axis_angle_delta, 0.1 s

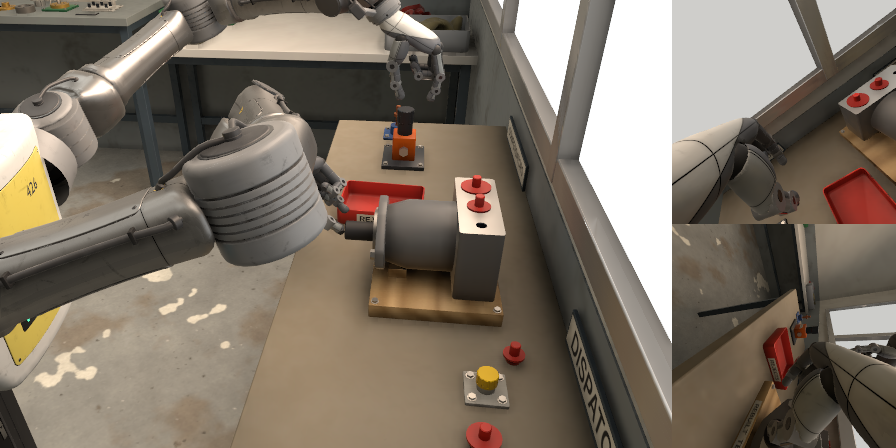R 541 181 88, 68 -13 -72, 20 98 1, 33, tips 13 16 133, 16 85 135, 7 47 80, -11 43 71. L 695 383 227, 1 -1 -100, -99 17 -1, 24, tips 14 -23 134, 16 -79 135, 7 -47 80, -11 -43 71. Base. Camera 506 -654 595, 3 85 -53, 100 -4 -1

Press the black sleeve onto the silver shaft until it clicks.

right position: 1.5 -0.4 -0.1; rotation: -0.18 -0.43 0.89 2.0; gripper: 3.2; thumb: 0.0 0.1 0.1; index: -0.1 0.0 0.0; middle: 0.0 0.0 0.0; ring: 0.0 0.0 -0.1
left position: 0.3 0.0 -0.2; rotation: 0.51 0.86 -0.06 0.2; gripper: 2.4; thumb: 0.0 0.0 0.0; index: 0.0 0.1 0.0; middle: 0.0 -0.1 -0.1; ring: 0.0 0.0 0.0
base: 0.0 0.0 0.0
